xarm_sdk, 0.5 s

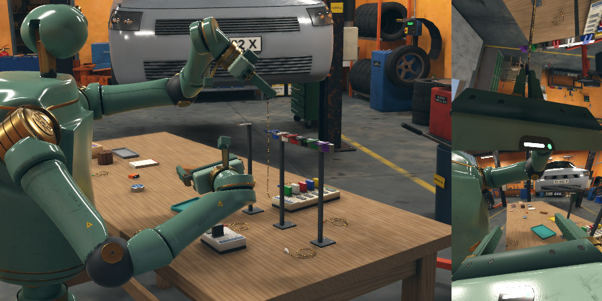R 427 -62 254, -29 96 5, 94 28 19, 110. L 598 13 409, 74 -1 -68, 7 100 6, 7. Base. Camera 404 -1379 595, 6 97 -23, 100 -6 -2
right.set_servo_cartesian([426.9, -62.4, 253.6, 76.6, -78.7, -149.8])
right.set_gripper_position(850)
left.set_servo_cartesian([597.5, 12.8, 408.8, 175.2, 47.3, 172.6])
left.set_gripper_position(57)
base.move(0.0, 0.0, 0.0)

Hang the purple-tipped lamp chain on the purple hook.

right.set_servo_cartesian([426.3, -61.9, 253.9, 76.8, -78.7, -150.0])
left.set_servo_cartesian([596.9, 13.3, 409.1, 175.3, 47.4, 172.6])
left.set_gripper_position(0)
base.move(8.4, -3.5, -0.3)
